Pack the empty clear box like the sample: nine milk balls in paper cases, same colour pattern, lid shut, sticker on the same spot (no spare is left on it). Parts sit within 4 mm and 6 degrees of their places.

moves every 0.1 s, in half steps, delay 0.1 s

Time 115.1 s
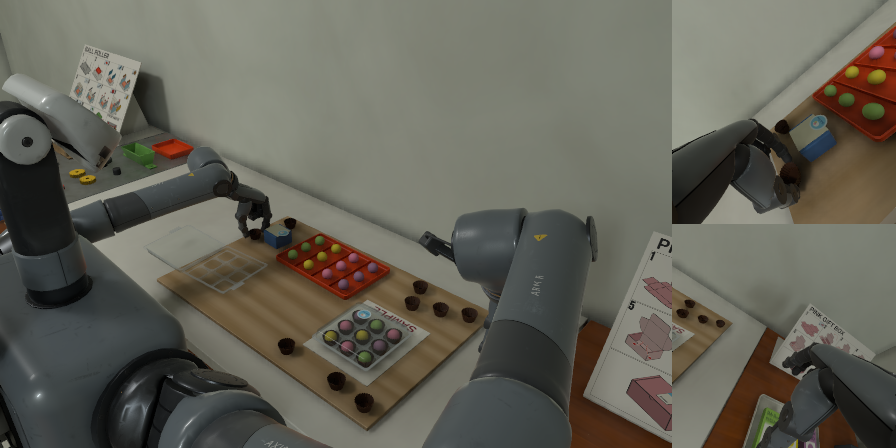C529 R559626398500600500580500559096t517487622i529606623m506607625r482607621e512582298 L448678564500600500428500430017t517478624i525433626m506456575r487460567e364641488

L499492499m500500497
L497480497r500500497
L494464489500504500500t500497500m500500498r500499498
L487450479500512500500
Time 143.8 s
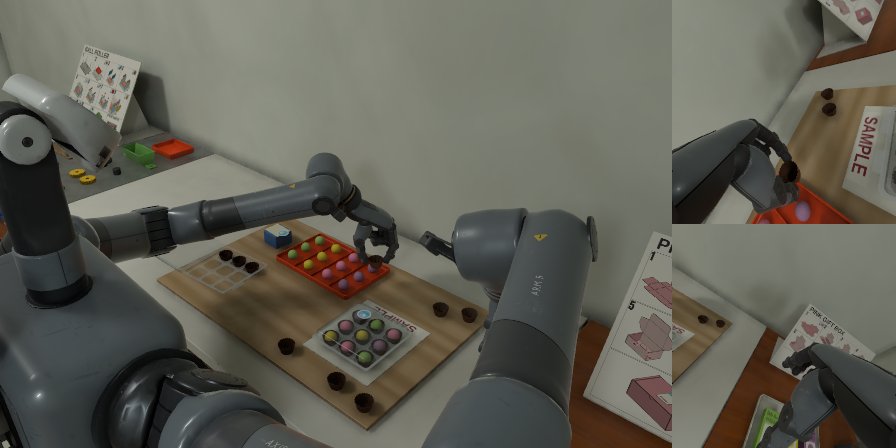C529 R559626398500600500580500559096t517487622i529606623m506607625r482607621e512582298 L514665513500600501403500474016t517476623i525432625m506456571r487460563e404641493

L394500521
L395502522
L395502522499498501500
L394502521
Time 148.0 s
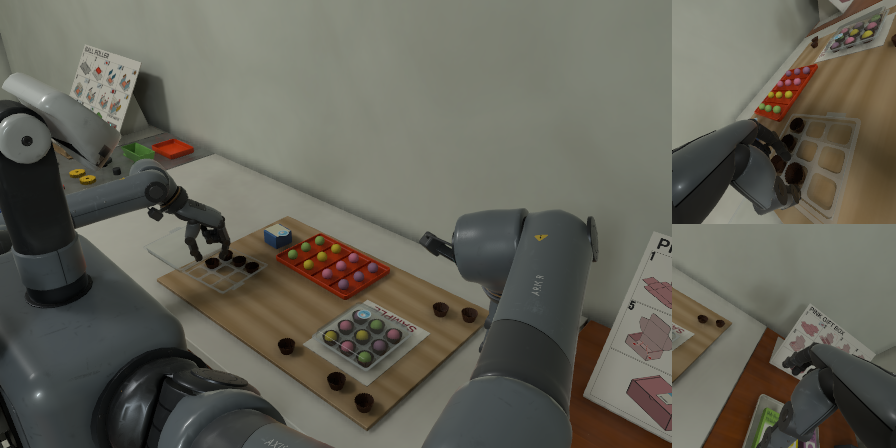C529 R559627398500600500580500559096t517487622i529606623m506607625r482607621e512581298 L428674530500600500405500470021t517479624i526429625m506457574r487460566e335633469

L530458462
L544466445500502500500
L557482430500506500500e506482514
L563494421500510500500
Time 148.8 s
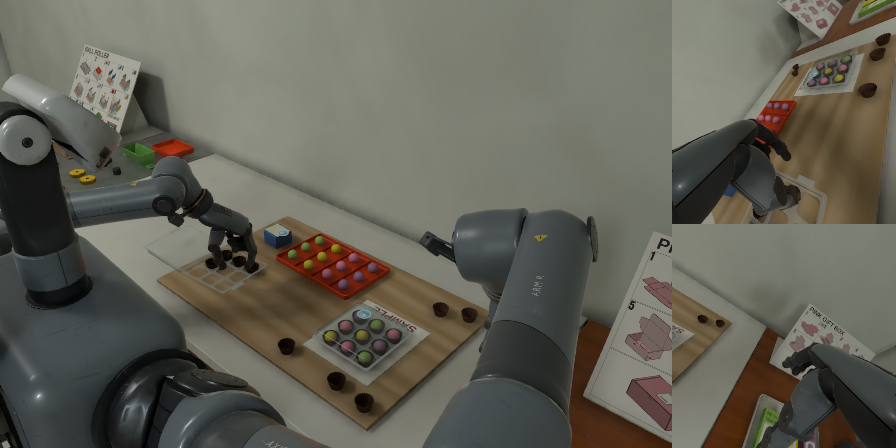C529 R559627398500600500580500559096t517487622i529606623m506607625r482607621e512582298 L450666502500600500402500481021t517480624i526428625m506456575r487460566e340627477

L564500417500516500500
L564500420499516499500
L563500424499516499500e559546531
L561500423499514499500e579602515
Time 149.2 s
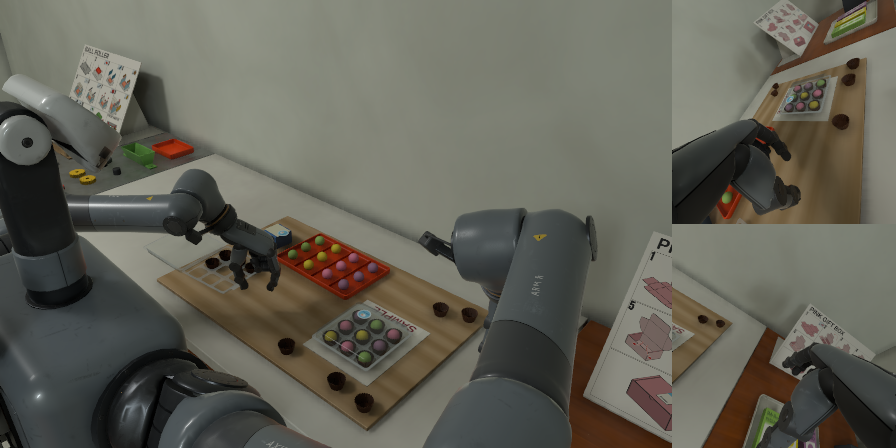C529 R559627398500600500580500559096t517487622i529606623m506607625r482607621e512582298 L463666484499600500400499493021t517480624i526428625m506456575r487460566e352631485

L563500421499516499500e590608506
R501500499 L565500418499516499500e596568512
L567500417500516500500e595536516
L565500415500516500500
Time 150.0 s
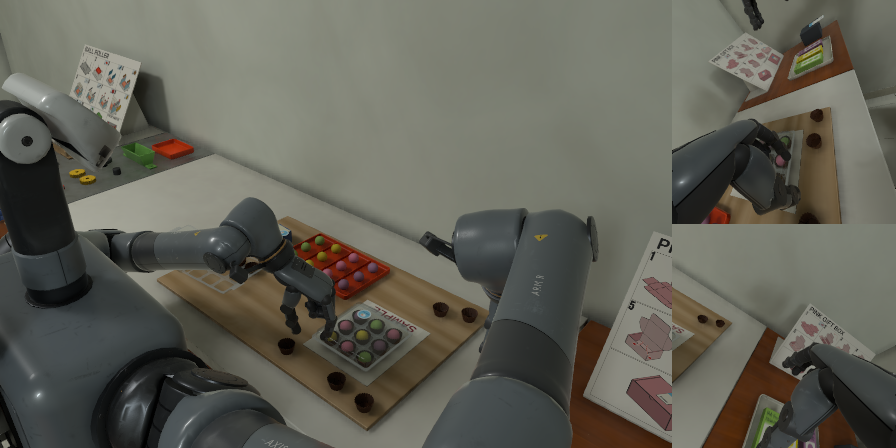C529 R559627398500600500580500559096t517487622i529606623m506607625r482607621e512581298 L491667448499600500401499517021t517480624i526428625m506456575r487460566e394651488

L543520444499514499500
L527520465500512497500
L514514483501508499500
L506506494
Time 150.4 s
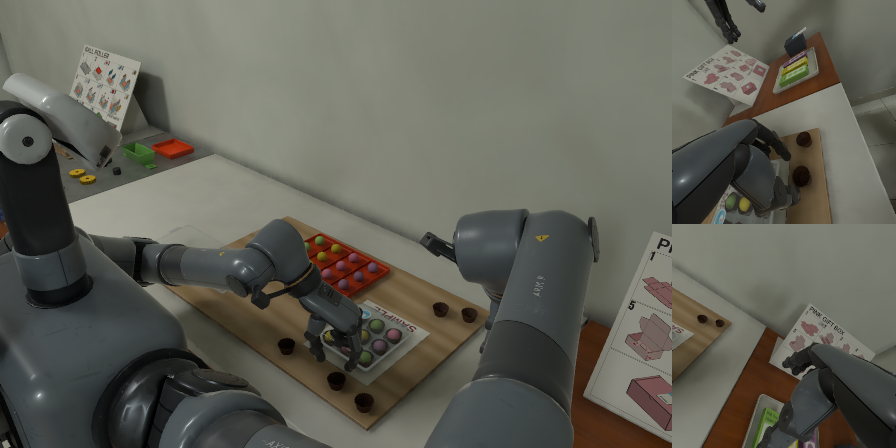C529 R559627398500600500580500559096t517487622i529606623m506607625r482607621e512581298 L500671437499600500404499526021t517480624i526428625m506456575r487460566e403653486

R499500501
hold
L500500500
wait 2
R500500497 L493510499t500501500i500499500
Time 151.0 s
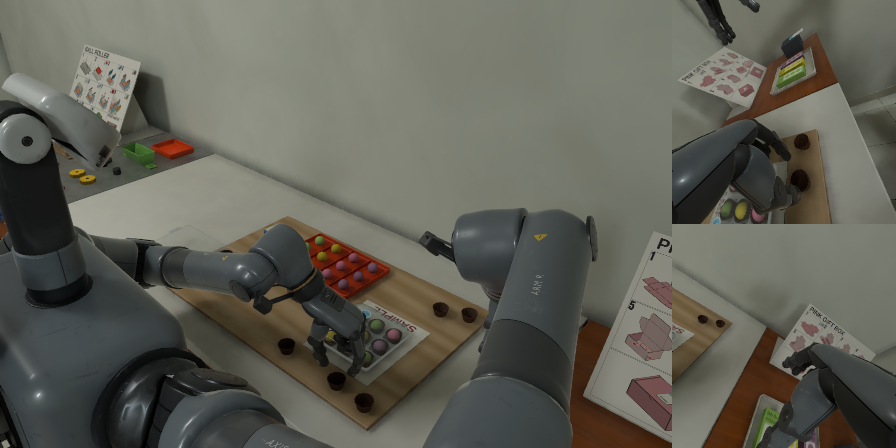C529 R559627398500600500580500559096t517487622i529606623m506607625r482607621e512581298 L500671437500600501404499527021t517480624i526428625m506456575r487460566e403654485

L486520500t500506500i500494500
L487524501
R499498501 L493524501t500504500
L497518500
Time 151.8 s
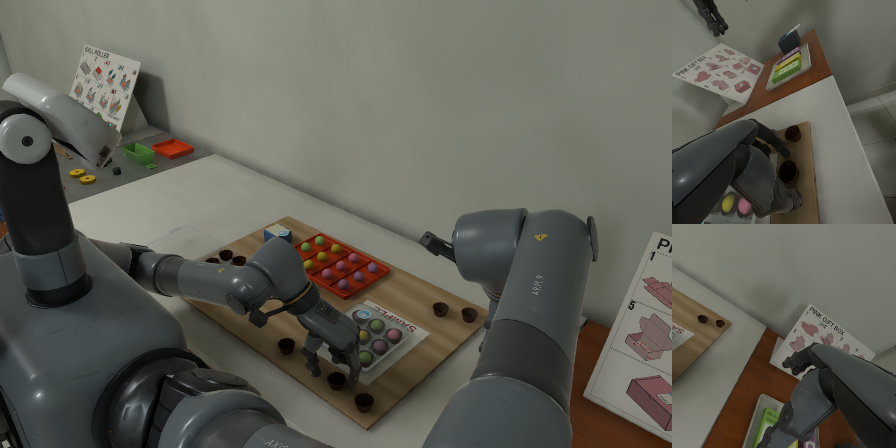C529 R559626398500600500580500559096t517487622i529606623m506607625r482607621e512581298 L498678437500600500404499527029t517485624i526422625m506456575r487460566e399656484

hold
Lt500493500i499505500
hold
Li499505500
Lt500495500i499505500
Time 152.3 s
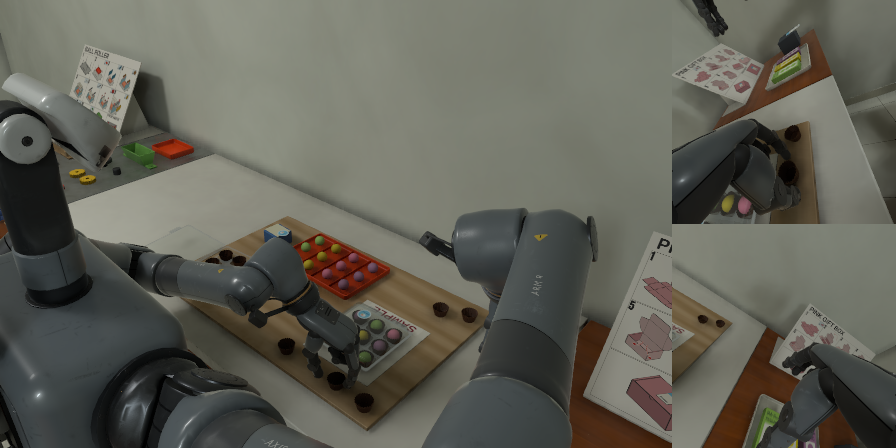C529 R559626398500600500580500559096t517487622i529606623m506607625r482607621e512581298 L498678437500600501404499527020t517479624i526427625m506456575r487460566e399656484

Lt500495500i499505500
Li499505500
Lt500495500i499505500
Lt500495500i499505500
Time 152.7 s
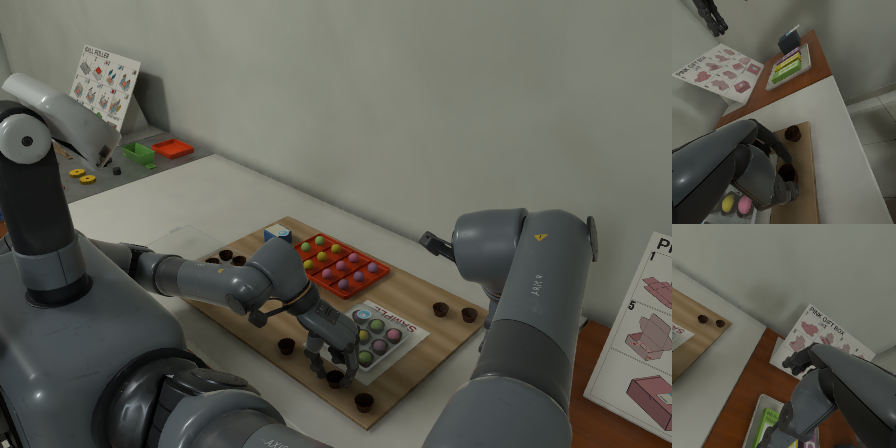C529 R559626398500600500580500559096t517487622i529606623m506607625r482607621e512581298 L498678437500600501404499527013t517474624i525432625m506456575r487460566e399656484

Lt501498499i500502499
Lt501498499i500502499m500500498r500500499
L500492503r500500498
L497476506t500497500i500504500m500500497
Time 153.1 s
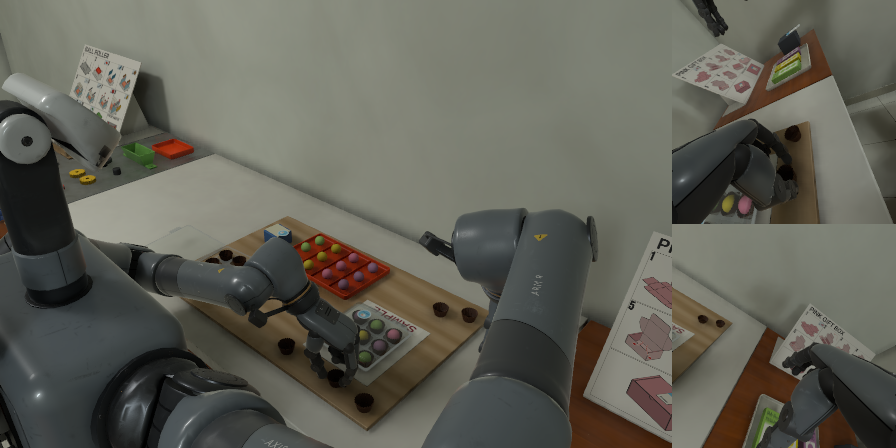C529 R559626398500600500580500559096t517487622i529606623m506607625r482607621e512581298 L498677437500600500404499527011t517472623i525434625m506456573r487460565e399656485

L490458516t500497500r500500498
L479446530
L467452546499498501500t500497500i500502500m500500503r500500503
L473476535t500496500i500504500r500500503
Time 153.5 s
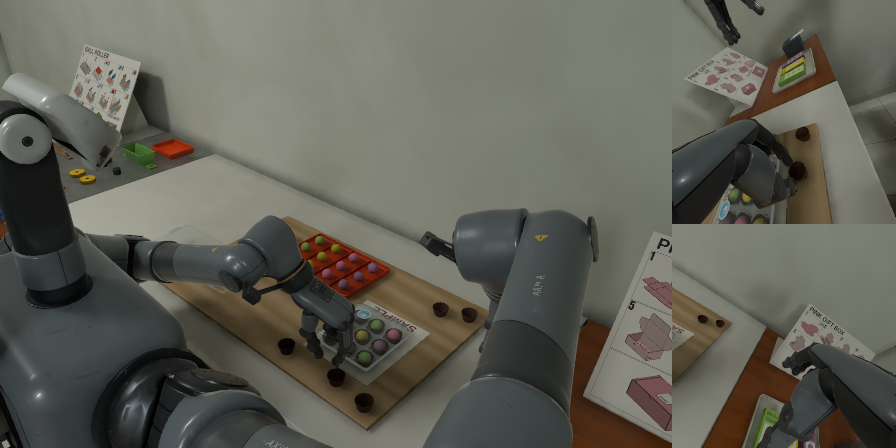C529 R559626398500600500580500559096t517487622i529606623m506607625r482607621e512581298 L494667443500600500404499527006t517469623i525438625m506457572r487460564e395651488

L489496514
L499500501500500500500t500496500i500504500
L501500499t500496500i500504500
L501500499t500496500i500504500
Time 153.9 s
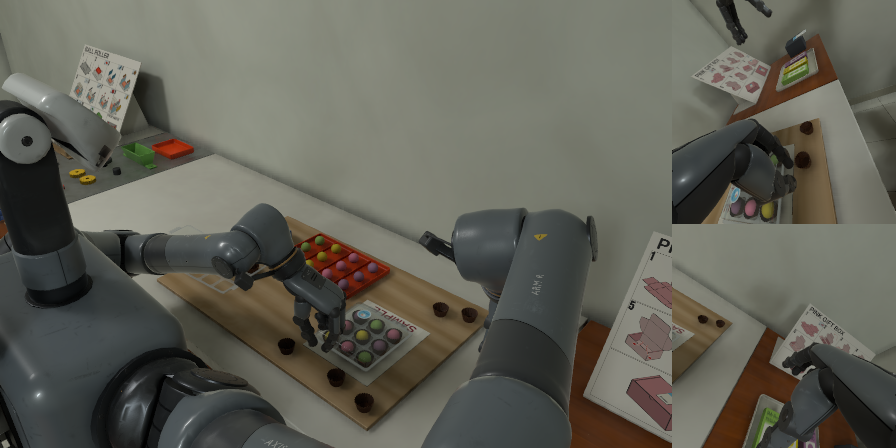C529 R559626398500600500580500559096t517487622i529606623m506607625r482607621e512581298 L492666445499600500403499526000t517465623i524442625m506456574r487460567e393650489

Lt500496500i500505500
Lt499500500i500502500
L507504493t500509500i501491500
L516512485t500515500i502485500
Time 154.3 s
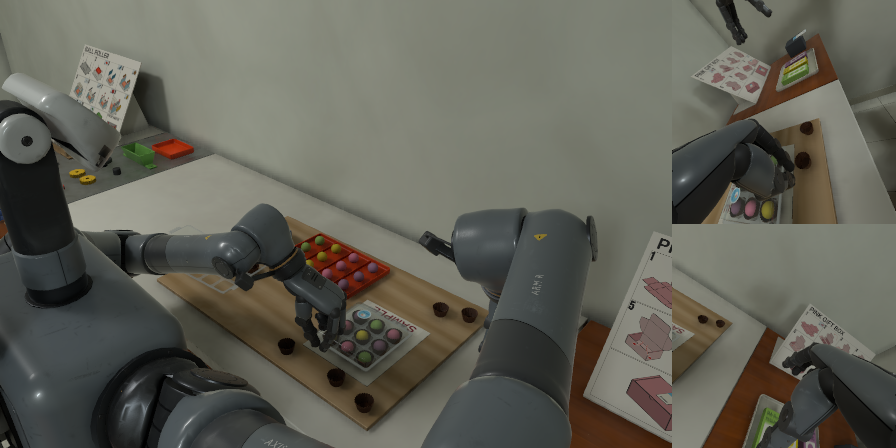C529 R559626398500600500580500559096t517487622i529606623m506607625r482607621e512581298 L493667445499600500403499526000t517464624i524444625m506456575r487460567e394651488

L526518478t500518500i502481500
L530520476t500516500i502484500
L524516479500502497500
L514510489
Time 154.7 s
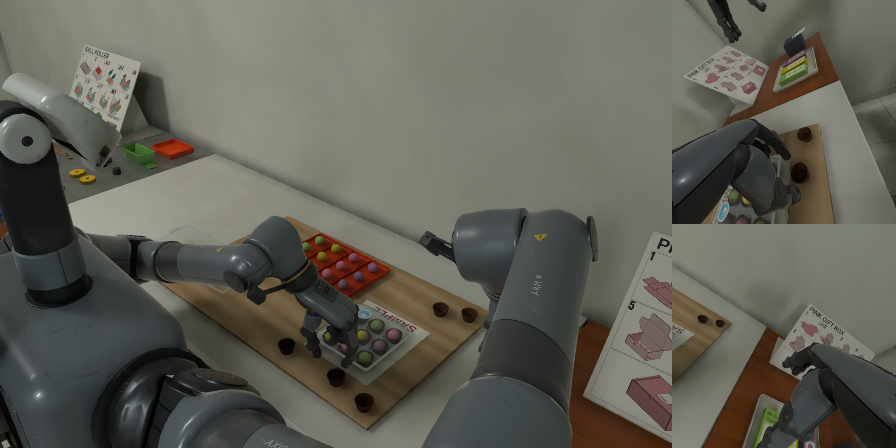C529 R559626398500600500580500559096t517487622i529606623m506607625r482607621e512581298 L499671440500600500404500527027t517483624i526424625m506456575r487460567e400653486

hold
L500500500
hold
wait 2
L499518499
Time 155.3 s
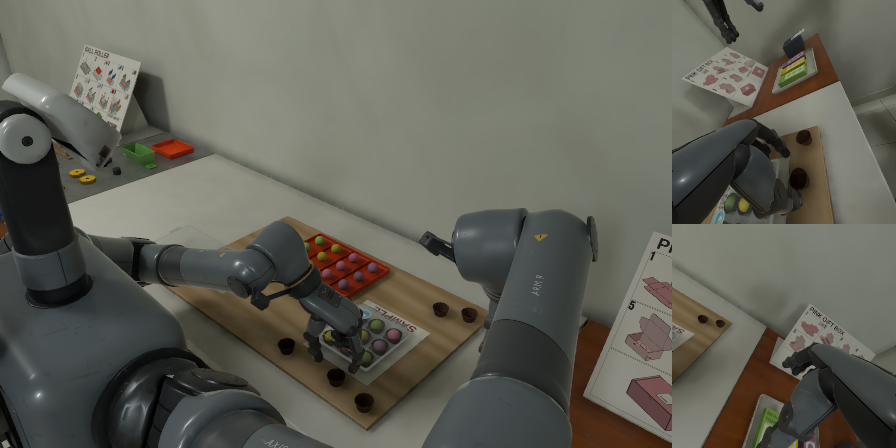C529 R559626398500600500580500559096t517487622i529606623m506607625r482607621e512581298 L499671439500600500404500527029t517485624i526422625m506456575r487460567e400653486

L497536500
L499534501
L500522500
L499510499
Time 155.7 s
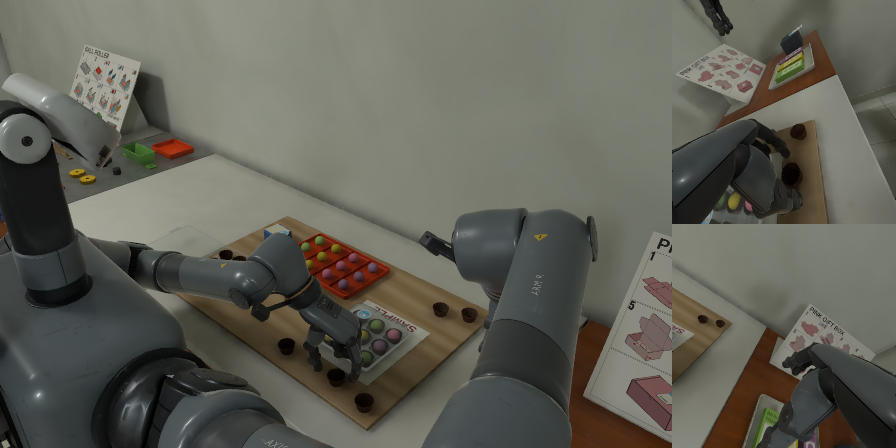C529 R559626398500600500580500559096t517487622i529606623m506607625r482607621e512581298 L499678440500600500404500527029t517485624i526422625m506456575r487460567e398655485

hold
L500500500
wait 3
Lt500493500i500505500
hold
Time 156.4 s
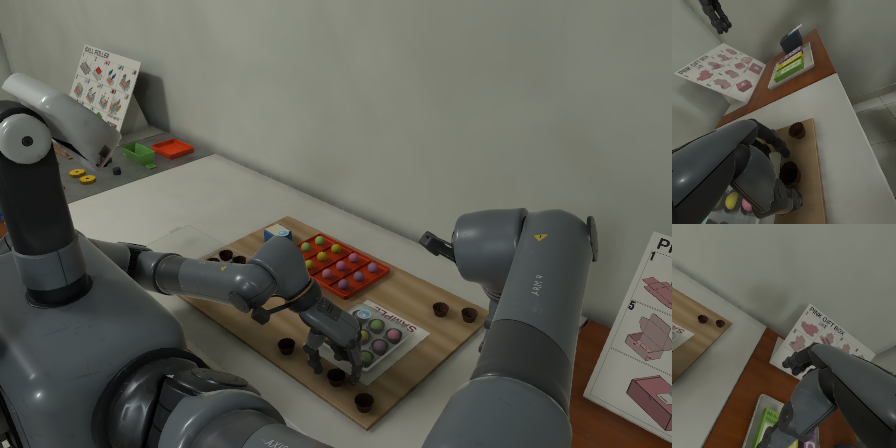C529 R559626398500600500580500559096t517487622i529606623m506607625r482607621e512581298 L499678439500600500404500527025t517482624i526425625m506456575r487460567e398656485

Li500505500
Lt500496500i500505500
Lt500496500i500505500
Li500505500
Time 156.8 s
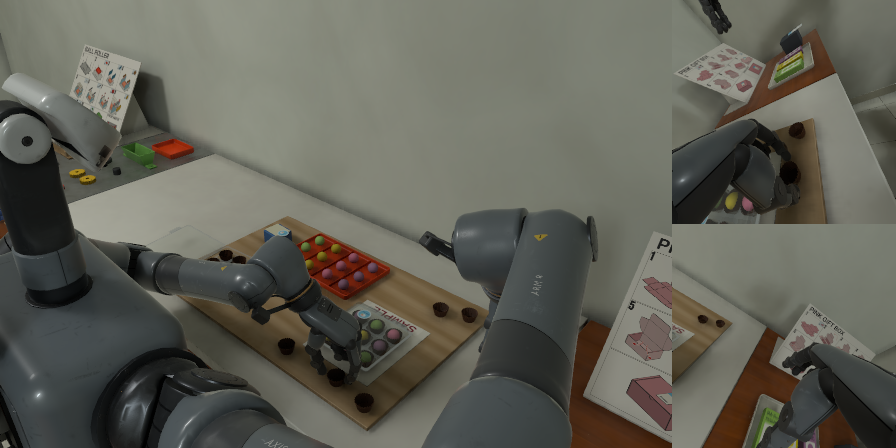C529 R559626398500600500580500559096t517487622i529606623m506607625r482607621e512581298 L499678439500600500404500527017t517477624i526430625m506456575r487460567e398656485

Lt500496500i500505500
Lt500498500i500502500
L499492501t500498499i500502499m500500498r500500498
L496476504
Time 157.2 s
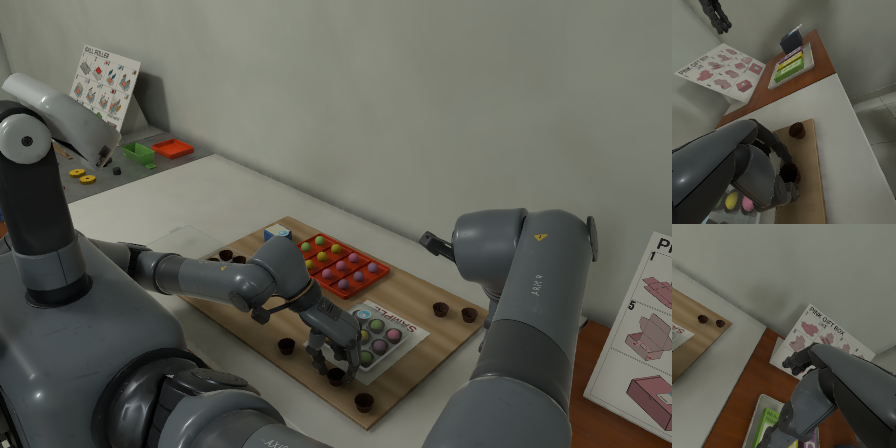C529 R559626398500600500580500559096t517487622i529606623m506607625r482607621e512581298 L499677440500600500404500527016t517476624i525432625m506456574r487460566e398655485

L489458514t501496499i500504499m500500497r500500497
L480444528
L467450546500498500500
L452468568500494500500
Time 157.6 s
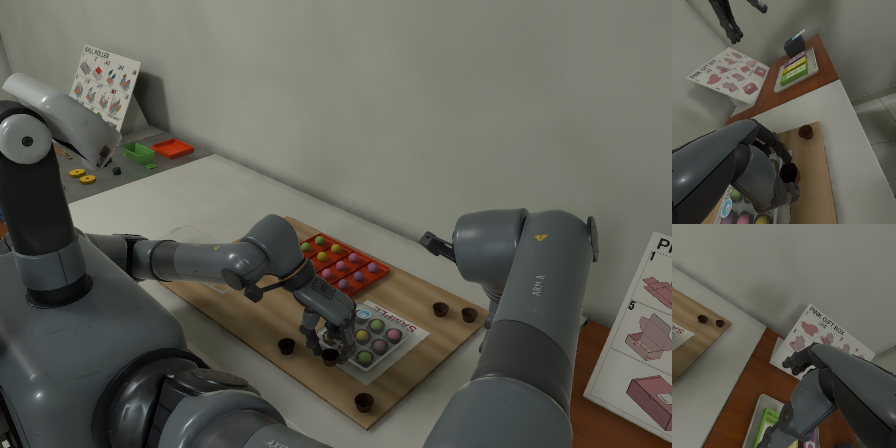C529 R559626398500600500580500559096t517487622i529606623m506607625r482607621e512581298 L495667445501600500404501526015t517476623i525432625m506456571r487460563e394651488

L439488580499488501500
L435496585499484501500
L437500585501484501500t500498500
L439500583501484501500
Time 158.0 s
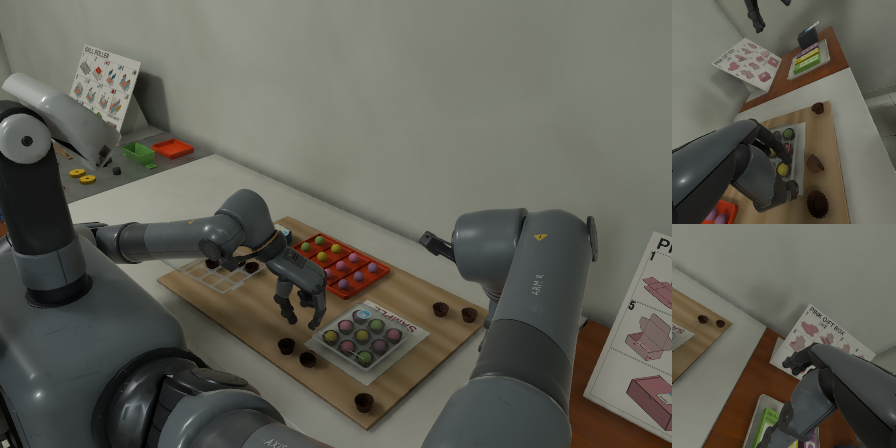C529 R559626398500600500580500559096t517487622i529606623m506607625r482607621e512581298 L481665464501600500401501516010t517473623i525435624m506456571r487460563e374645489

L449500568501486501500t499498501i500502501m500500504r500500503
L474500534t500497501
Lt500496500i500503500r500500503
Lt500495500i500506500
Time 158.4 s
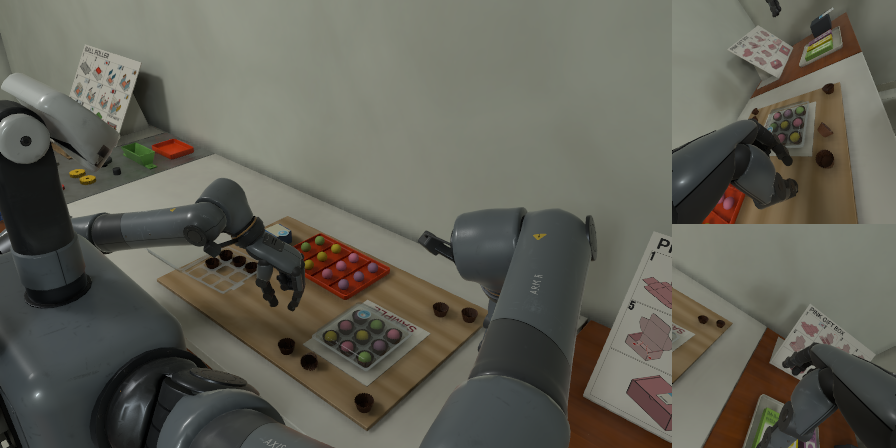C529 R559626398500600500580500559096t517487622i529606623m506607625r482607621e512581298 L474665473500600500401500510007t517470624i525437625m506456575r487460566e364642488

L500500500500500500500t500495500
Lt500496500i500505500
Lt500495500i500506500
Lt500495500i500506500
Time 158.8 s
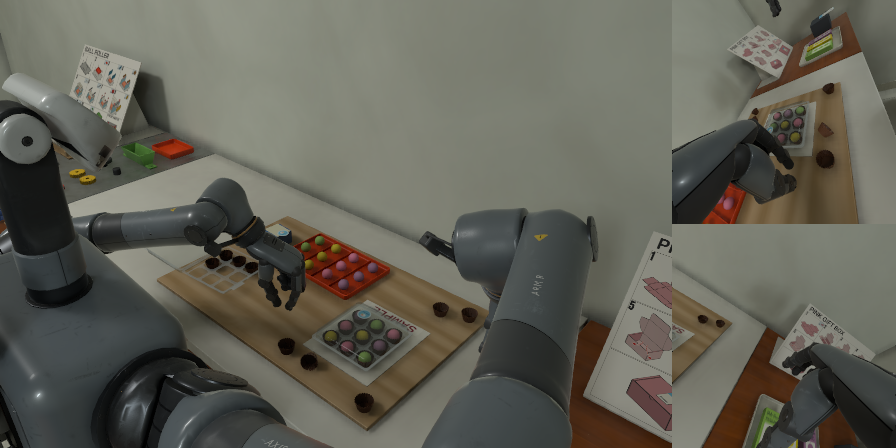C529 R559626398500600500580500559096t517487622i529606623m506607625r482607621e512581298 L474665473500600500401500510000t517465624i524444625m506456575r487460567e364642487

Lt500495500i500506500
Lt500495500
Lt500497499i500505499m500500499r500500499
Lt500497499m500500498r500500498
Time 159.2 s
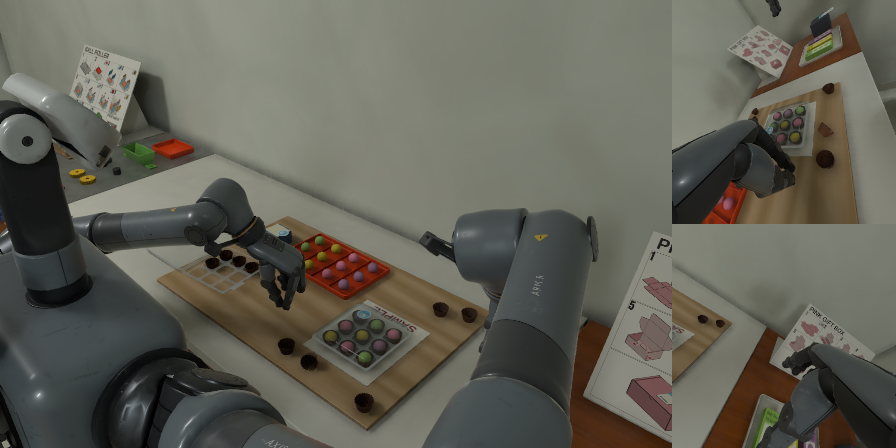C529 R559626398500600500580500559096t517487622i529606623m506607625r482607621e512581298 L474665473500600500401500510000t517460624i524448625m506456575r487460566e364642488

hold
Lt500496499m500500498
L501500496500502500500t501497499r500500499
L503500486500506500500t500506500i500493501r500499500
L506502472500510500500t500519501i502480502m500500502r500500501
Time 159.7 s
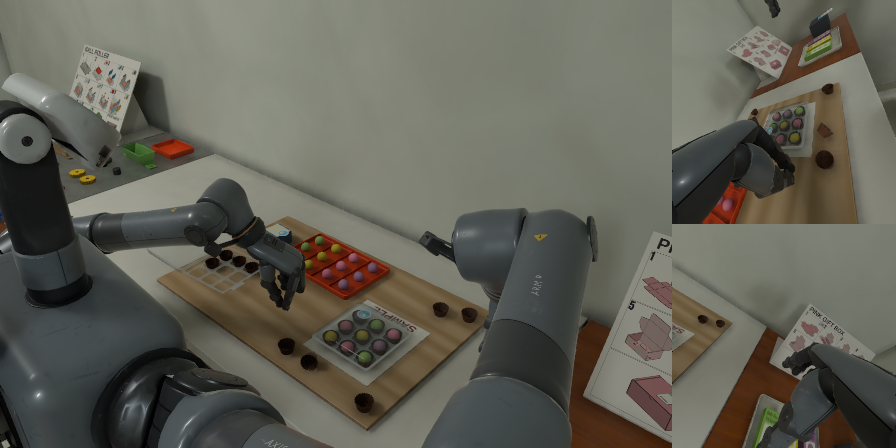C529 R559626398500600500580500559096t517487622i529606623m506607625r482607621e512581298 L475665471500600500401500512000t517461624i524448625m506456572r487459565e365642488

L510504456500514500500t500524500i502474500r500500502
L512504443500518500500t500521500i502478499e531528497
L513504436500518500500e551586466
L514504438500516500500e573632428
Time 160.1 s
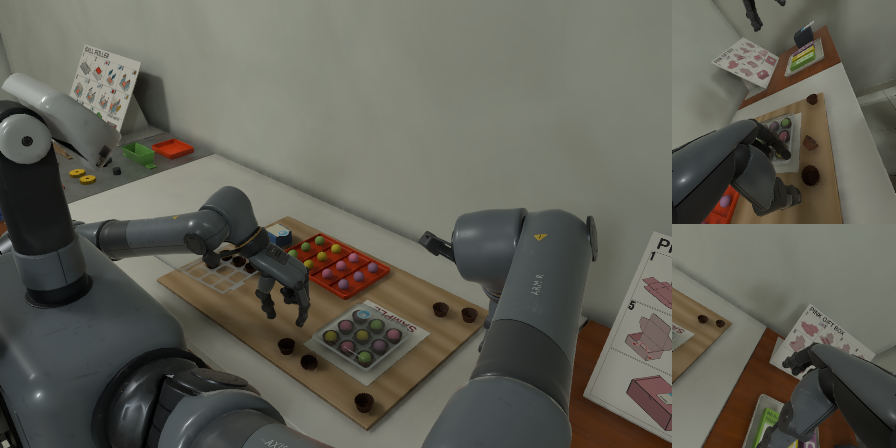C529 R559626398500600500580500559096t517487622i529606623m506607625r482607621e512581298 L477666460500600500403500524029t517485624i526422625m506456574r487459566e372651485

L512504446499514501500e564610428
L507504456500514500500e543554458
L504502470500512500500e523518486
L503500486500508500500
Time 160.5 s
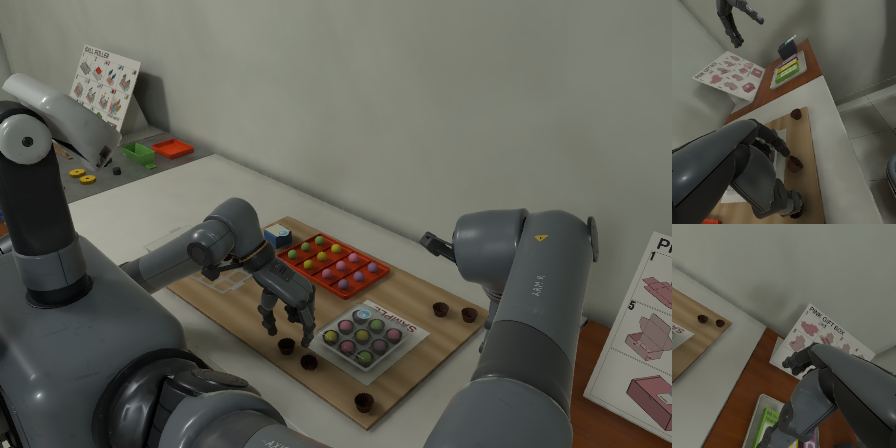C529 R559627397500600500580500559096t517487622i529606623m506607625r482607621e512581298 L479667450500600500406500534032t517487624i526421625m506456575r487459566e382666475

L503500494
hold
L500500500
hold
hold
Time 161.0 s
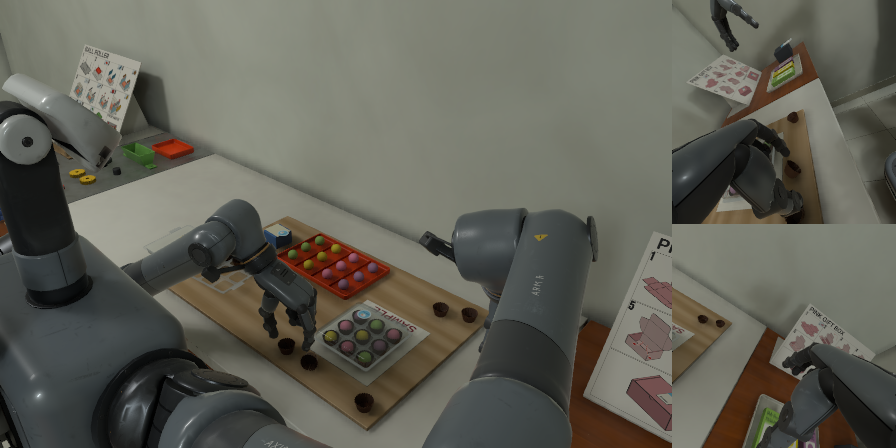C529 R559626398500600500580500559096t517487622i529606623m506607625r482607621e512581298 L479667450500600500406500535032t517487624i526421625m506456575r487459566e383666475

L499518499
L499536499
L499536499
L500526500500502500500
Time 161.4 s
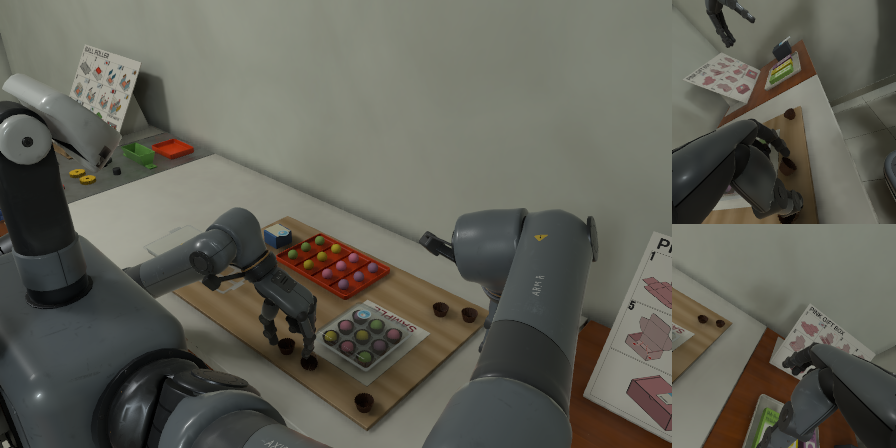C529 R559626398500600500580500559096t517487622i529606623m506607625r482607621e512581298 L479673449500600500406500535032t517487624i526421625m506456575r487459566e380667473

L500516506
L501506510
L501500513
L503498514
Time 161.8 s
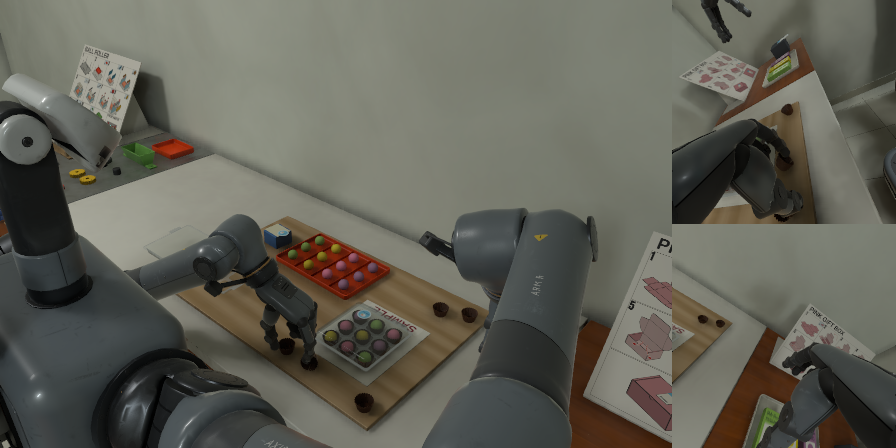C529 R559626398500600500580500559096t517487622i529606623m506607625r482607621e512581298 L479675451500600500407500536032t517487624i526421625m506456575r487459566e379667473

L503498514
L501500513
L501500513
L501498513
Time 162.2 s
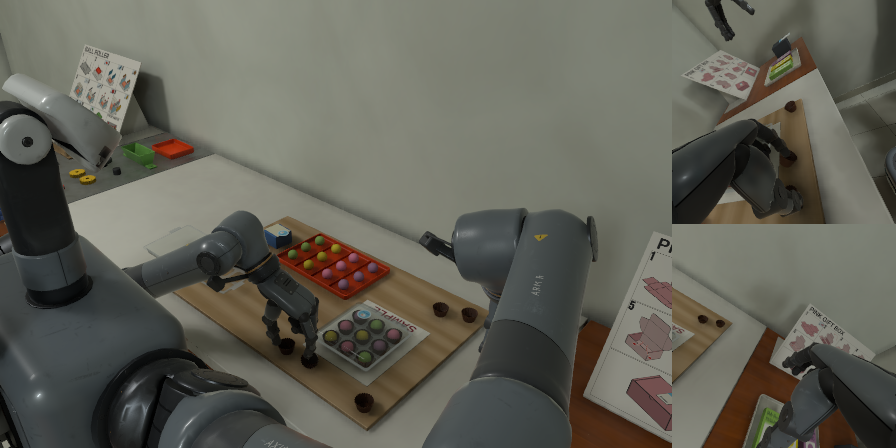C529 R559626398500600500580500559096t517487622i529606623m506607625r482607621e512581298 L480675454500600500407500536032t517487624i526421625m506456575r487459566e379667474

L500494508
L500488503
L500478500
L500468500
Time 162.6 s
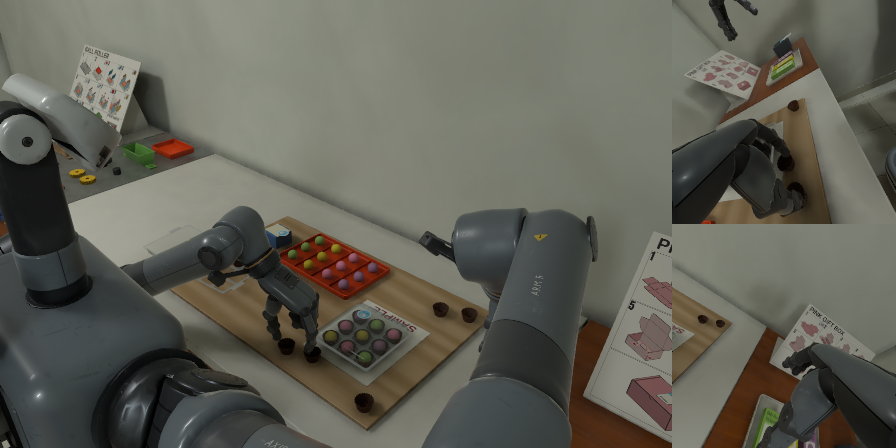C529 R559626398500600500580500559096t517487622i529606623m506607625r482607621e512581298 L480672455500600500407500536032t517487624i526421625m506456575r487459566e380666475

L500470500
L500480500
L500488500
L500492500
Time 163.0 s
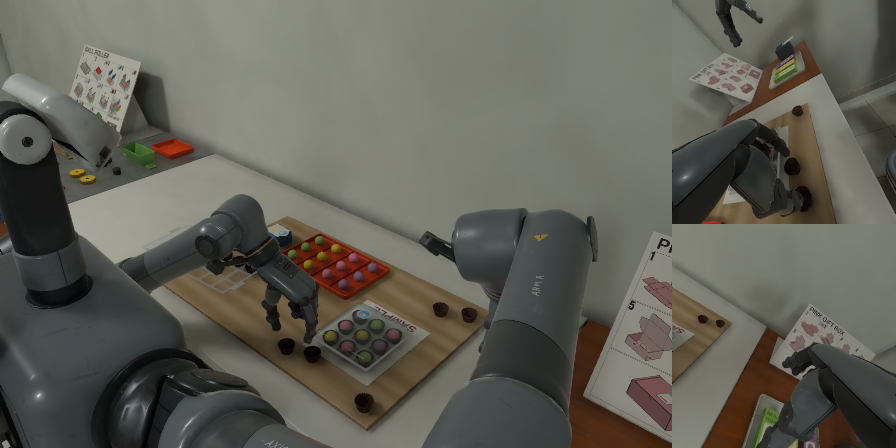C529 R559626398500600500580500559096t517487622i529606623m506607625r482607621e512581298 L480667455500600500407500536032t517487624i526421625m506456575r487459566e382665477

hold
hold
hold
L499502501500508500500t500498500i500502500
L496506504500516500500
